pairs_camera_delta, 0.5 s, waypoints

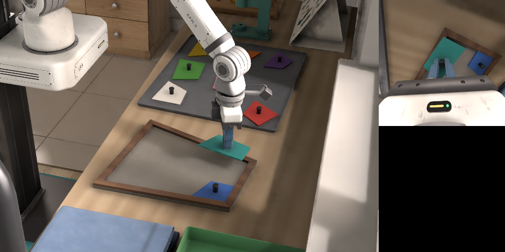R 97 39 1577, -1 82 57, 8 56 -82, 14. Base. Camera 984, 1 -83 -56

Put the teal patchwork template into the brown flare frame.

position x=-5 y=+30 z=+2 rotation rx=-0.3 ry=-2.2 rz=-1.4 grip=-14 | base forward=+0 left=+0 turn_left=+0.0
